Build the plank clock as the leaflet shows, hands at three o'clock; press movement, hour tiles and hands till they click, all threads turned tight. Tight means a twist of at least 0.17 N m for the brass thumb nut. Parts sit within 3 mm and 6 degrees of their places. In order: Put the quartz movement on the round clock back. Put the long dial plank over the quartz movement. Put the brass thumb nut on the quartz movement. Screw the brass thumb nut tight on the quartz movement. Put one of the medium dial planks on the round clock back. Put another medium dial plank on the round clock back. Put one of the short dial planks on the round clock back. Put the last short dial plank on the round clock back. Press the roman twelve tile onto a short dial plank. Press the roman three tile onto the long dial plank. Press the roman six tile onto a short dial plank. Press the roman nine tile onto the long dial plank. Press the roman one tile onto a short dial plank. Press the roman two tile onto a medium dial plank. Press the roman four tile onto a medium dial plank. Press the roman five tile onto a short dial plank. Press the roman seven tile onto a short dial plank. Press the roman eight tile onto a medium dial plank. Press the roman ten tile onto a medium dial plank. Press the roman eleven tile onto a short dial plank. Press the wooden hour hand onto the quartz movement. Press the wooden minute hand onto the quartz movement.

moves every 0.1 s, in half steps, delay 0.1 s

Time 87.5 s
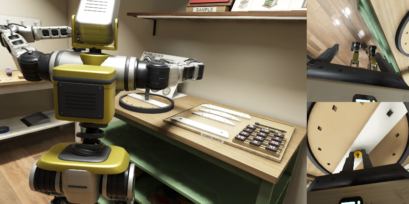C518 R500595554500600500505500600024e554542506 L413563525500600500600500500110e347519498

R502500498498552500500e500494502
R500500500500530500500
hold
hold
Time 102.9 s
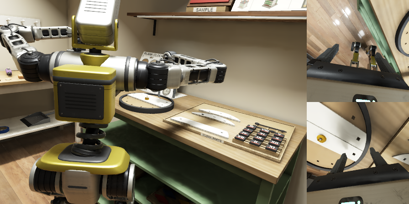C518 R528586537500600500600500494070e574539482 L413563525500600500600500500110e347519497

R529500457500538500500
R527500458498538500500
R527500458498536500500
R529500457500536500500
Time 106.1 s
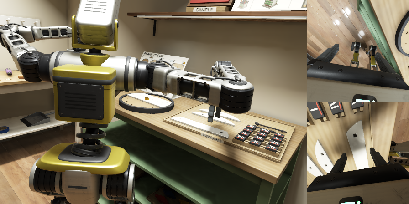C518 R575589467500600500438500422070e564543396 L413563525500600500600500500110e347519498

R502512498
R500504500500500500500
hold
hold
hold
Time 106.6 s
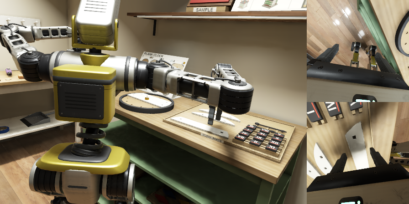C518 R575590467500600500438500422070e563543396 L413563525500600500600500500110e347519498

R493502507
R483502515
R466502528
R454504538
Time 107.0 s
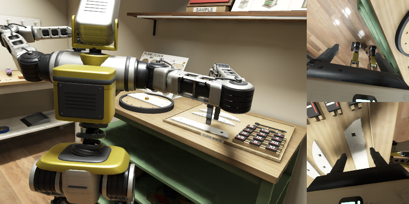C518 R571590470500600500438500422070e565542398 L413563525500600500600500500110e347519498

R456514536500502500500
R464522530e521504529
R478530518
R490534510
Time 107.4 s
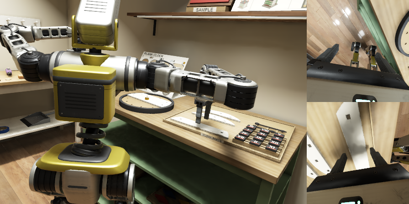C518 R563595476500600500437500422070e570542405 L413563525500600500600500500110e347519498

R495530503
R498520502
R500510500
hold
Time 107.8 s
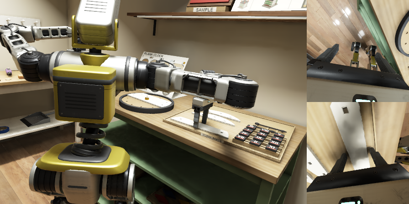C518 R562599477500600500437500422070e571542405 L413563525500600500600500500110e347519498

hold
R500500500500500500460
R500500500500500500460
R500500500500500500460
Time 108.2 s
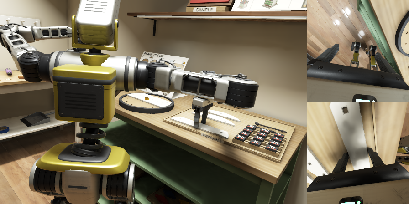C518 R563599477500600500437499422056e571542405 L413563525500600500600500500110e347519498

R500500500500500500490
R500500500500500500490
R500500500500500500490
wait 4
R500486500
R502468502
R506444513500494500500e510506510
